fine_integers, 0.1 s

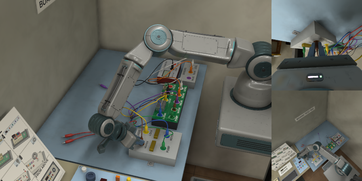R 447 214 61, -46 -55 -70, 76 -65 0, 11. Base. Camera 215 1172 1008, 21 -78 -58, -96 -26 1
44718,21439,6056,23859,10976,-10043,1081,0,0,0

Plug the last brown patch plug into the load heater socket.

44742,21486,6141,23840,10970,-10062,2181,-4,0,-1
